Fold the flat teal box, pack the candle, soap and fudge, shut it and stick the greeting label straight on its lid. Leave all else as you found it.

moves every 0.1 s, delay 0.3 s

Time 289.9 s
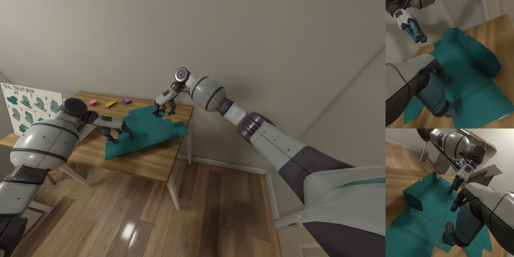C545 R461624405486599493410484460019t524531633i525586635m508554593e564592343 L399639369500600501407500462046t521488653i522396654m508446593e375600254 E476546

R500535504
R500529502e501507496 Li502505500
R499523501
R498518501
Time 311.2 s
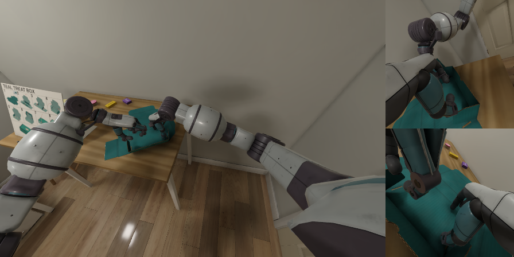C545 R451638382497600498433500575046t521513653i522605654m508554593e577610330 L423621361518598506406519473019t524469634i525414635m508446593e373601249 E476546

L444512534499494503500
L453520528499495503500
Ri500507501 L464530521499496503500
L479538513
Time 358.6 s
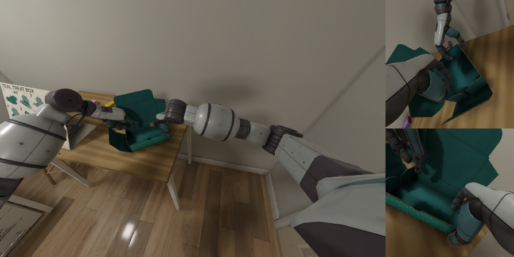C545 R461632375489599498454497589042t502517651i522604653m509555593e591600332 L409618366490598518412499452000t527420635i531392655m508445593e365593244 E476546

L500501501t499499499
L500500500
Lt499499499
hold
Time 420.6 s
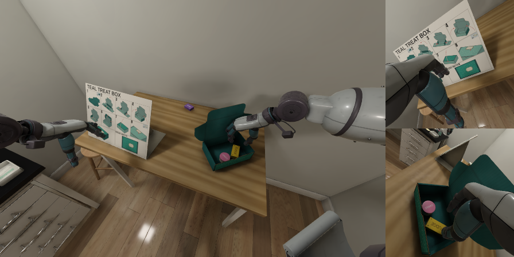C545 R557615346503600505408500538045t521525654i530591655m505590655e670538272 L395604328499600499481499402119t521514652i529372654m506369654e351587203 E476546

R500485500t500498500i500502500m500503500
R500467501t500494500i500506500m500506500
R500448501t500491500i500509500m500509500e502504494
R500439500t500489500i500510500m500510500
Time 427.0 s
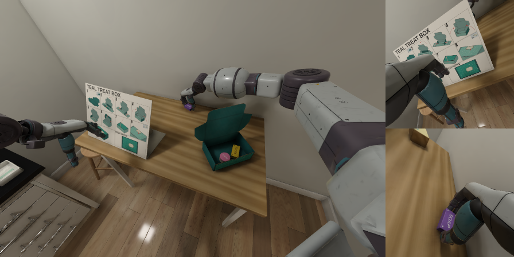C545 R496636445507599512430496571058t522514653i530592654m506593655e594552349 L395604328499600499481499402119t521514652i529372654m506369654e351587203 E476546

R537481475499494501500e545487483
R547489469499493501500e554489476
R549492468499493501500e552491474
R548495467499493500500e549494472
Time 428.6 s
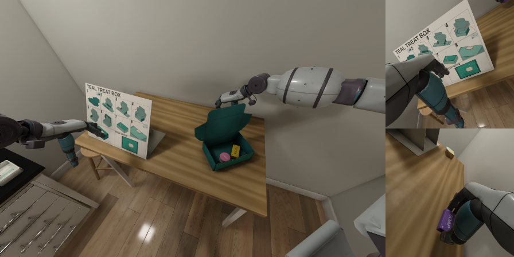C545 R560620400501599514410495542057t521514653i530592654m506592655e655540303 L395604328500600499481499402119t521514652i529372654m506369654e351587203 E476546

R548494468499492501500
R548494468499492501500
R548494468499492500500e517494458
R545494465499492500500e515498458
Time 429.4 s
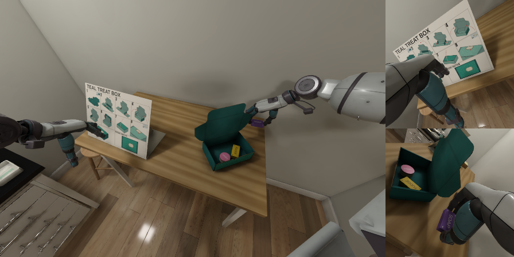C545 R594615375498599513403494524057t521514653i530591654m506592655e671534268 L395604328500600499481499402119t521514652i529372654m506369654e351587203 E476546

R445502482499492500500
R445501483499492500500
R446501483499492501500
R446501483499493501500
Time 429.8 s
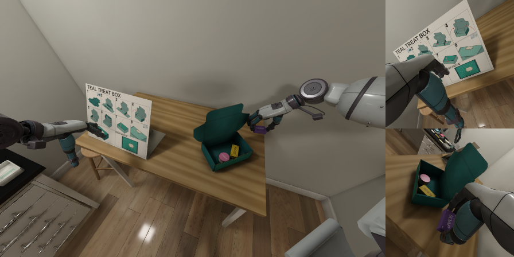C545 R583615365496599512401494511057t521514653i530591654m506592655e670534271 L395605328499600499481499402119t521514652i529372654m506369654e351588203 E476546

R446501483500493501500
R446501483500493501500
R447501483500493501500
R454501486499493501500
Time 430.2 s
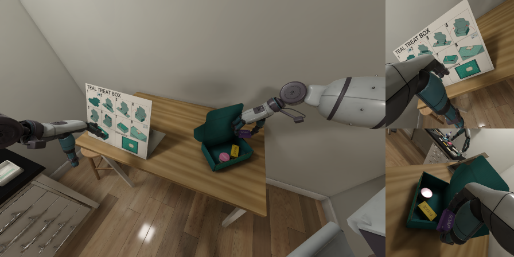C545 R561616358494599510400494501057t521514653i530591654m506592655e666536282 L395604328499600499481499402119t521514652i529372654m506369654e350588203 E476546

R465501489500495501500
R480500494500497501500
hold
hold
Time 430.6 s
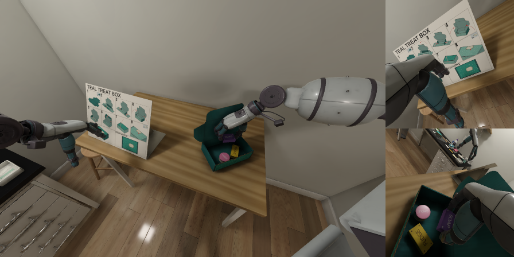C545 R541616352493599509401494491057t521514653i530591654m506592655e661538294 L395605328499600499481499402119t521514652i529372654m506369654e351588203 E476546

R501500500
hold
R499504500
R498510500
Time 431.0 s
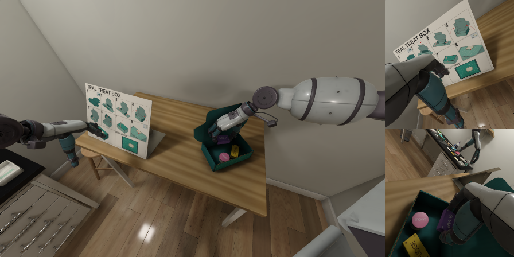C545 R538616351492599509401493490057t521514653i530591654m506592655e660539295 L395604328499600499481499402119t521514652i529372654m506369654e351588203 E476546

R498517499
R497523499500499500500
R497527499
R498528500
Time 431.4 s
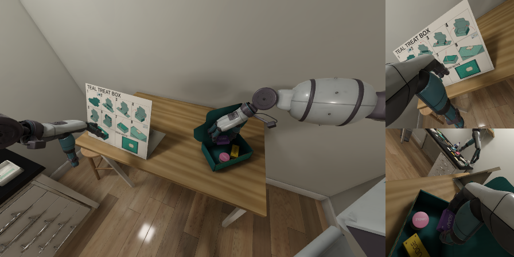C545 R537619351492599509401493490057t521514653i530591654m506592655e659539296 L395605328499600499481499402119t521514652i529372654m506369654e351588203 E476546

R500525500t502511499i500494499
R500521500
R500516500
R500511500
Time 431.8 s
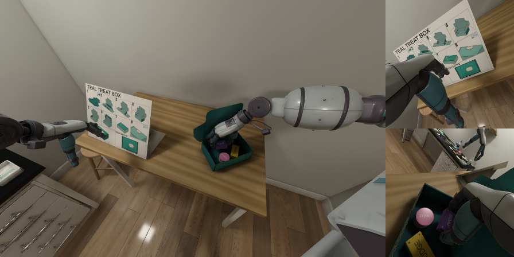C545 R536631351492599509401493489057t522514653i530591654m506592655e657542299 L395605328499600499481499402119t521514652i529372654m506369654e351588203 E476546

R500506500
R500503500
hold
Rt499511499
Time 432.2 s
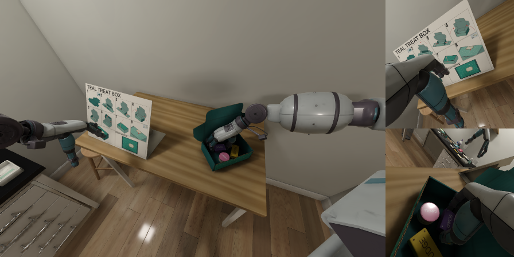C545 R536636351492599509401493489057t523514653i530592654m506592655e657543301 L395604328499600499481499402119t521514652i529372654m506369654e351588203 E476546

hold
Rt499508500i500495500m500497500
Rt500503500i500498500m500499500
Rt501500500i500500499m500500499
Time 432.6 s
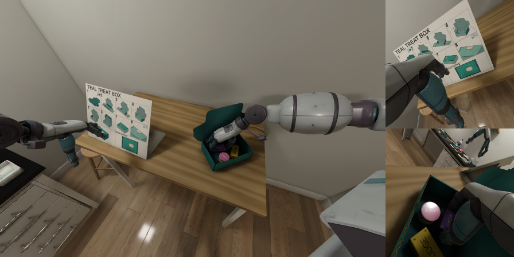C545 R536636351492599509401493489057t522514653i530592654m506592654e657543301 L395605328499600499481499402119t521514652i529372654m506369654e351588203 E476546

Rt501499500i500501500m500501500
Ri500501500m500501500
Rt500499500i500501500m500501500
Rt500497500i500503500m500503500
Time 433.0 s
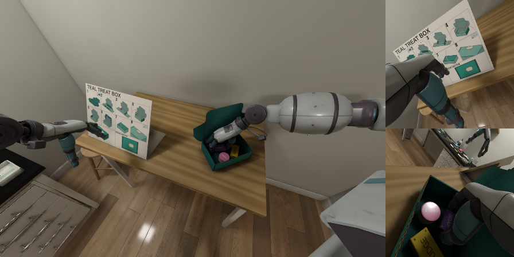C545 R536636351492599509401493489060t523513653i530593654m506593654e657543301 L395605328499600499481499402119t521514652i529372654m506369654e351588203 E476546

Rt499494500i500508500m500509500
Rt499497500i500508500m500511500
Rt499500500i500506500
Rt499503500m500505500
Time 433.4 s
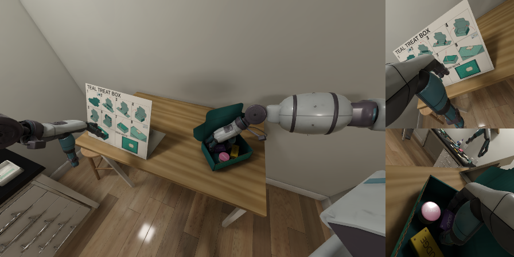C545 R536636351492599509401493489067t523510653i530597655m506597655e657543301 L395605328499600499481499402119t521514652i529372654m506369654e351588203 E476546

R500500500t499504500
R500497500
R500480500t500502500
R500461500m500500499
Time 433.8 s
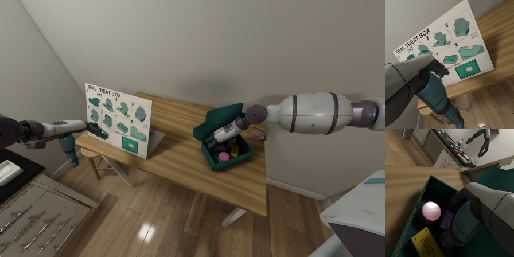C545 R536636351492599509401493489073t521510653i530603655m506605654e657543301 L395605328499600499481499402119t521514652i529372654m506369654e351588203 E476546

R500450500m500499500
R500450500m500498500
R500456500
R500461501
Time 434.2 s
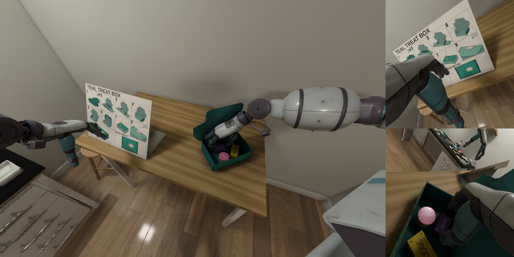C545 R536621351492599510401493489071t521512653i530603655m506605654e659540298 L395605328499600499481499402119t521514652i529372654m506369654e351588203 E476546

R500458501
R500450501
R500445501
R500444500
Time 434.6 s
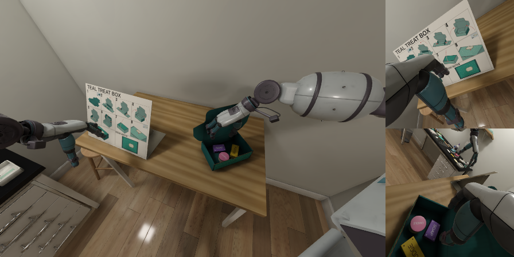C545 R536606351492599509401493489071t521512653i530603655m506604654e660538295 L395605328499600499481499402119t521514652i529372654m506369654e351588203 E476546

R500445500
R500446502500501499500
R501449511499504499500
R503455521498509499500
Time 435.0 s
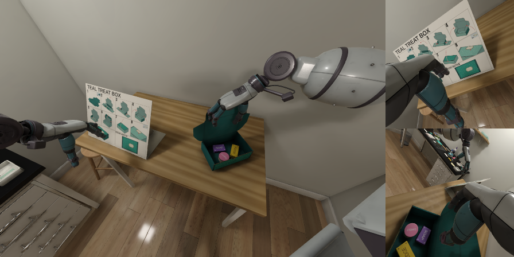C545 R537581351492599509401493489071t521512653i530603655m506604654e661535294 L395605328499600499481499402119t521514652i529372654m506369654e351588203 E476546

R505471532497514499500e493495512 Le499500500
R506487539497517499500
R508495547497521498500
R509496550497523498500
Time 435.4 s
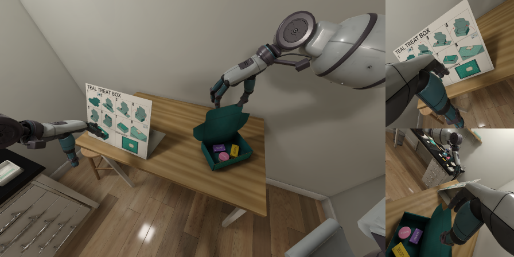C545 R538566358494600507400494500071t521512653i530603655m506604654e659534297 L395604328499600499481499402119t521514652i529372654m506369654e351587203 E476546

R507502545497521498500
R507502543497519499500
R507505543498519499500
R507512542498519498500
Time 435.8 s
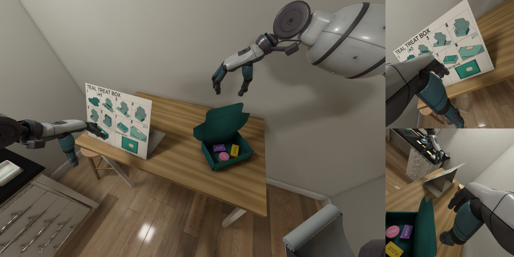C545 R541564375498600504404497527071t521512653i530603655m506604654e656533302 L395604328499600499481499402119t521514652i529372654m506369654e350587203 E476546

R505529532499515498500
R503543520499509499500
R502546509
R501538502501501500500
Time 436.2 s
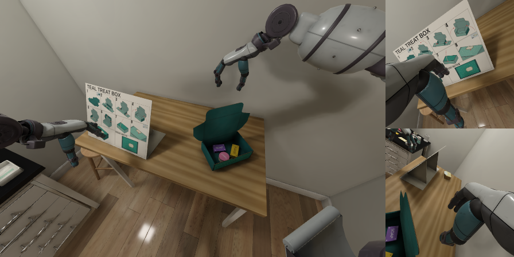C545 R544571391500600499414500551071t521512653i530603655m506604654e652533308 L395604328499600499481499402119t521514652i529372654m506369654e351587203 E476546

R500522499
hold
hold
R500501500
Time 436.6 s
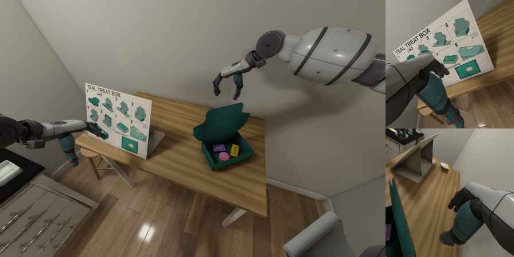C545 R544584393500600499415500553071t521512653i530603655m506604654e652536307 L395604328499600499481499402119t521514652i529372654m506369654e350587203 E476546

hold
hold
hold
B498498500
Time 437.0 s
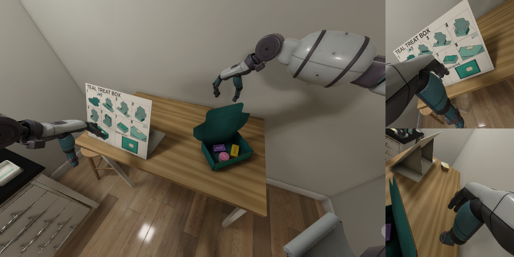C545 R544584393500600500415500553071t521512653i530603655m506604654e652536307 L395604328499600499481499402119t521514652i529372654m506369654e350587203 E476546

B494494499
B490489498
B485484497
B481480496
B477476496
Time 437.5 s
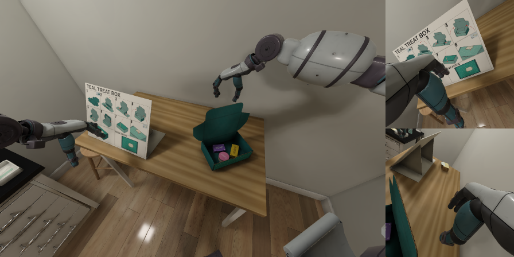C545 R545584393500600500415500552071t521512653i530603655m506604654e654536307 L395605328500600499481499402119t521514652i529372654m506369654e352587202 E476546

B474473495
B471469495
B468467494
B465464493
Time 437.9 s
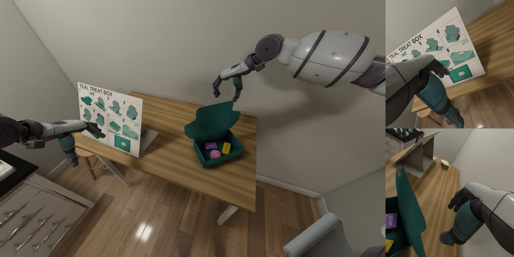C545 R545584393500600500415500553071t521512653i530603655m506604654e654536306 L395604328500600499481499402119t521514652i529372654m506369654e353587202 E476546

B463462493
B462460493
B462460493
R500500500 B461459492
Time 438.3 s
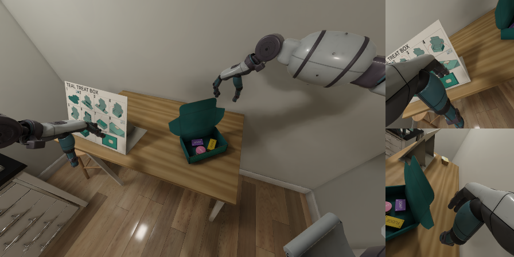C545 R544584393500600500415500553071t521512653i530603655m506604654e652536307 L395604328500600499481499402119t521514652i529372654m506369654e351587203 E476546

B461459492
B461460493
B463461493
B464463493
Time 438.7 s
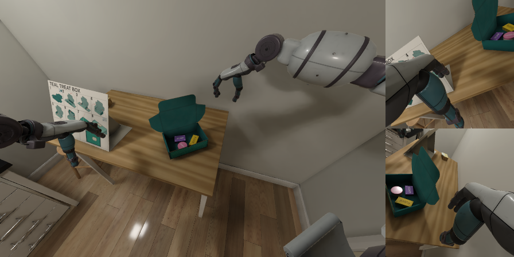C545 R544584393500600500415500553071t521512653i530603655m506604654e655536306 L395604328499600499481499402119t521514652i529372654m506369654e353587202 E476546

B467465493
B469468494
B472471495
B475474496
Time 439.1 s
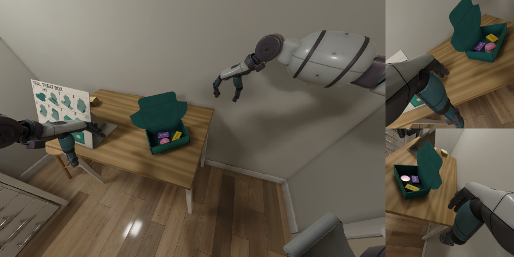C545 R544584393500600500415500553071t521512653i530603655m506604654e652536307 L395604328499600499481499402119t521514652i529372654m506369654e350587203 E476546

B479478496
B483482497
B487487497
B492491498
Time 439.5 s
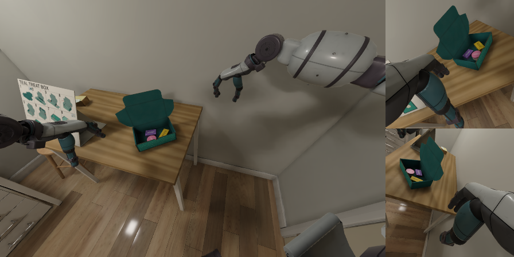C545 R544584393500600500415500553071t521512653i530603655m506604654e652536308 L395604328499600499481499402119t521514652i529372654m506369654e350587203 E476546

B496496499
hold
hold
hold
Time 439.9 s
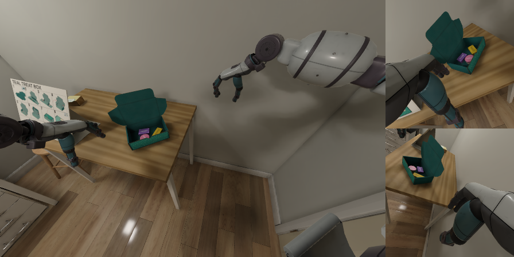C545 R544584393500600500415500553071t521512653i530603655m506604654e652536308 L395604328499600499481499402119t521514652i529372654m506369654e350587203 E476546

hold
hold
hold
hold
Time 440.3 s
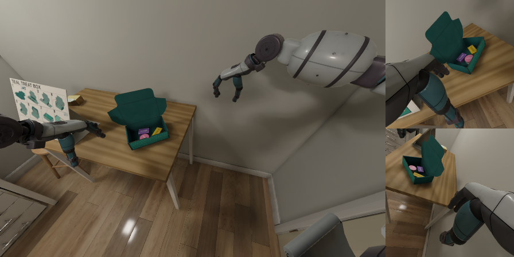C545 R544584393500600500415500552071t521512653i530603655m506604654e652536307 L395604328499600499481499402119t521514652i529372654m506369654e351587203 E476546

hold
R485501502502495501500t500497500i500503500m500503500
R469502505504490502500t500496500i500505500m500504500
R451503509506484502500t500496500m500504500
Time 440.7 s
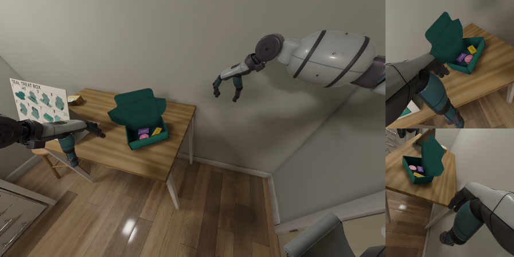C545 R544584393500600500415500553071t521512653i530603655m506604654e652536307 L395604328499600499481499402119t521514652i529372654m506369654e350587203 E476546

R441504511507481502500
R436504511508480503500e464505538
R436504511508480504500e461505537
R437503511509479504500e458507536
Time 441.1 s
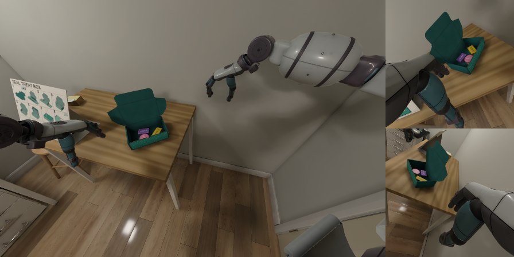C545 R531585396497600506408495538079t521509653i530607655m506608654e643538318 L395604328499600499481499402119t521514652i529372654m506369654e350587203 E476546

R438503510509479504500e456509534
R447505509507483503500
R458503508506487503500
R477502504503492502500
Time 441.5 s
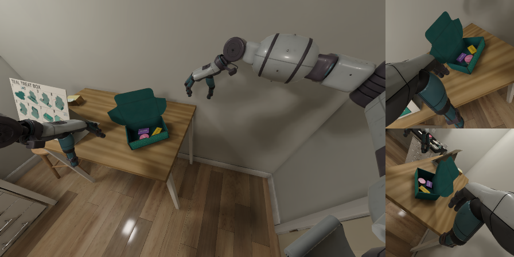C545 R505586401490598515401489509079t521508653i530608655m506608654e627540333 L395604328499600499481499402119t521514652i529372654m506369654e350587203 E476546

R492500501
R500498500
hold
hold
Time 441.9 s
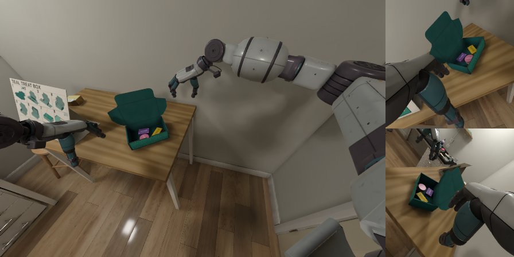C545 R490588403485597519401486492079t521508653i530608655m506608654e618543339 L395605328499600499481499402119t521514652i529372654m506369654e351587203 E476546

hold
Re500511499
Re499519499
Re497525499
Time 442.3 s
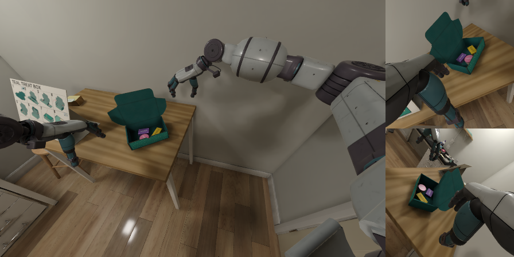C545 R490587404485597519401486492079t521508653i530608655m506608654e618543339 L395604328499600499481499402119t521514652i529372654m506369654e350587203 E476546

Re496525499
Re496526498
Re494525499
Re493524499
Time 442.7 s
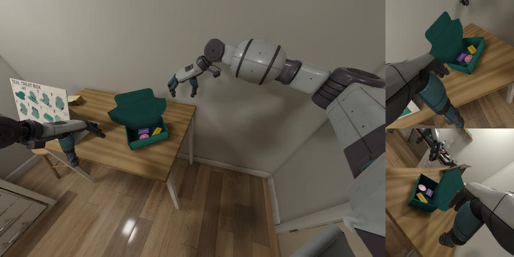C545 R490587403485597519401486492079t521508653i530608655m506608654e617552338 L395604328499600499481499402119t521514652i529372654m506369654e350587203 E476546

Re493524498
Re492525498
Re490527498
Re489527498
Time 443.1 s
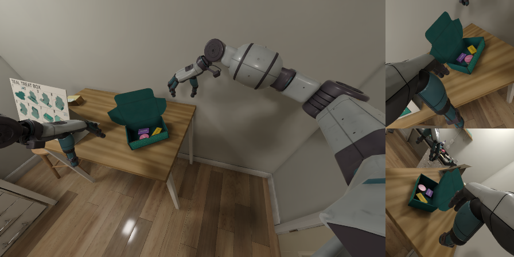C545 R490587403485597519401486492079t521508653i530608655m506608654e614562338 L395604328499600499481499402119t521514652i529372654m506369654e350587203 E476546

Re488527497
Re489524497
R500500500
hold
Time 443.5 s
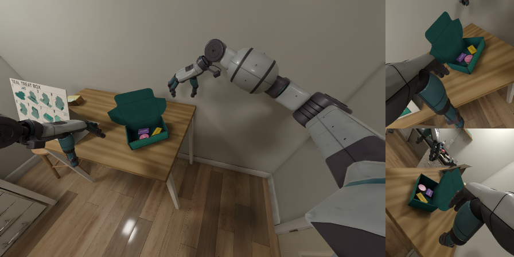C545 R490587403484597519401486492079t521508653i530608655m506608654e610572337 L395604328499600499481499402119t521514652i529372654m506369654e350587203 E476546

hold
hold
hold
R491499500501494501500 L501497508502506500500t500492501i500503500m500504500
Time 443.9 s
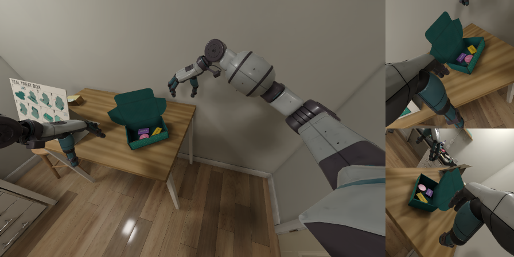C545 R490587403485597519401486492079t521508653i530608655m506608654e608575337 L395604328499600499481499402119t521514652i529372654m506369654e350587203 E476546

R481498501502486502500 L503494516504513500500t500488501i500507500m500507500
R470497502502479503500 L504491525506521500500t500487501i500508500m500510500
R464497503502475504500 L504489530507525500500t500489500i501507499m500511500
R460497502502472504500 L504488533508527500500i501507499m500511500
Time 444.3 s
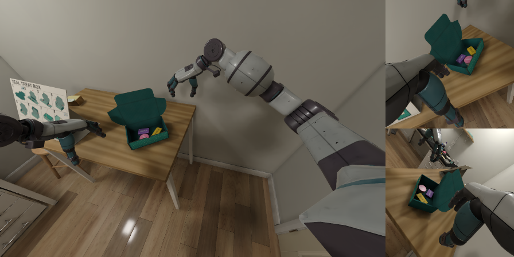C545 R485586404481596519403485480079t521508653i530608655m506608654e604576339 L395602332499600502470502405107t521504653i529379656m506375654e351588205 E476546

R460496502502471504500 L505487533509527500500t500494500i500509500m500511500
R461496502503472504500 L505487533509527500500t500496500i500505500m500505500
R461496502503472504500 L504487533509527501500i500501500m500500501
R461499502503472504500 L504488533508528501500t500494500i500502500m500501500
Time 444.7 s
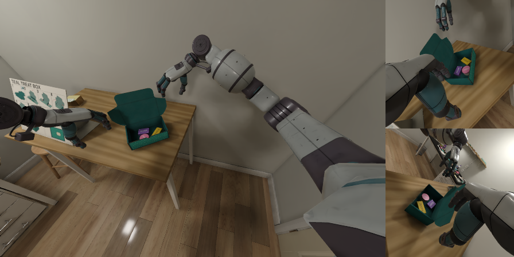C545 R471585404470595513416481449079t521508653i530608655m506608654e584577345 L398598343502599512441510420087t522495653i530388655m506387654e353589217 E476546

R462504502502474503500 L504488533508528500500t500499500i500501500
R473518501502482502500 L504488533508527500500t500497500i500502500m500501499
R486530499501490501500 L504488533509527501500t500502500m500502500
R498534498e497511496 L505487533508527501500
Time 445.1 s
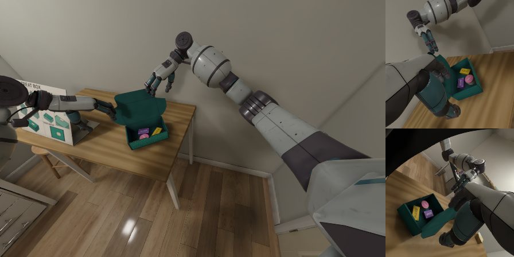C545 R454585405461592502447479418079t521508653i530608655m506608654e559572351 L400593359510597523413519455080t522491653i530391655m506390654e359589235 E476546

R502527499 L506487534508527501500
R503515500 L505489534508527501500
L504497532508526501500
L503512523506519501500
